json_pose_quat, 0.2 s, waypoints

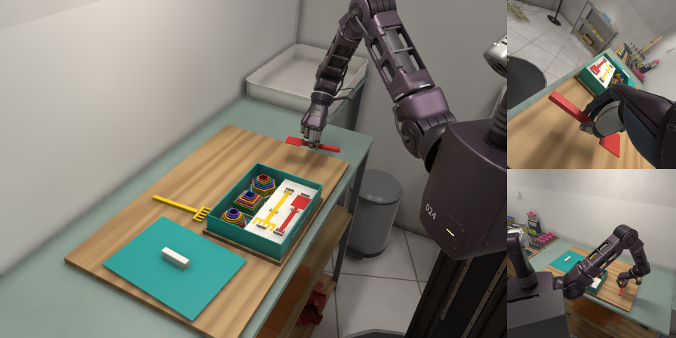R 172 -476 103, 0 0 -100, 63 77 0, 7, tips 13 27 105, 20 46 105, 6 47 105, -8 34 51, -17 33 46. Base. Camera 675 499 773, -25 -77 -58, -96 28 5
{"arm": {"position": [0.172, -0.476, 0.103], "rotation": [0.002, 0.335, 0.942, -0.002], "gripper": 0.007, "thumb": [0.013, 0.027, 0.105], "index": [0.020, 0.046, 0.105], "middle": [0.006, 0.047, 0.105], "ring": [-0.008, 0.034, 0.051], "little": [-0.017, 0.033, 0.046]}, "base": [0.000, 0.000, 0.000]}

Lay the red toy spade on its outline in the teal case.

{"arm": {"position": [0.173, -0.476, 0.126], "rotation": [0.001, 0.335, 0.942, 0.001], "gripper": 0.000, "thumb": [0.014, 0.041, 0.101], "index": [0.019, 0.039, 0.103], "middle": [0.005, 0.041, 0.102], "ring": [-0.008, 0.034, 0.050], "little": [-0.017, 0.033, 0.045]}}
